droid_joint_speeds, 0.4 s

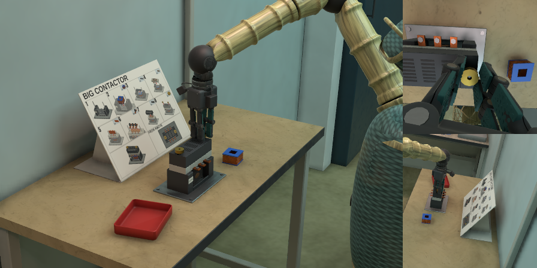R joints 144 13 47 100 -37 -67 72, 675 34 151, 0 0 -100, -32 -95 0, 24. Torso joints 442. Camera -101 1670 937, 39 -83 -40, -90 -44 1

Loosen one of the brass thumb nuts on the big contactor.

[-0.11, 0.09, 0.15, 0.00, -0.16, -0.09, -0.59, 0.90, -0.001]
